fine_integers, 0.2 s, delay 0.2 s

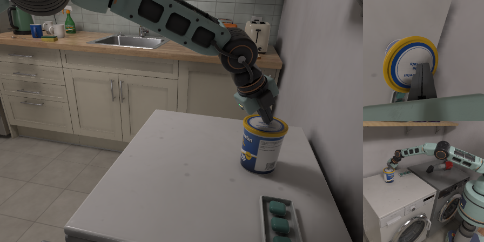R 887 -189 124, 56 -12 -82, 80 -18 57, 0. Camera 368 -558 415, 50 75 -44, 84 -54 4
88712,-18893,12381,20446,16464,5159,0

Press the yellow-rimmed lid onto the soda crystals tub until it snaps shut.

87762,-18690,18501,20463,16464,5143,49
